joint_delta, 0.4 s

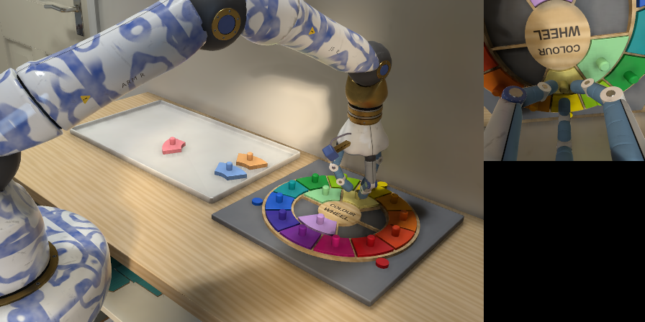R joints 22 59 10 58 -6 57 -68, 677 -183 51, 13 1 -99, 59 80 9, 21, tips 0 -19 146, 16 9 146, -16 9 146. Torso joints 526. Base. Camera -146 -610 543, 67 59 -44, 67 -74 3

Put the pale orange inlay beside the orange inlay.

R439455490530495531572499t500500500i500500500m501500500 B500500500
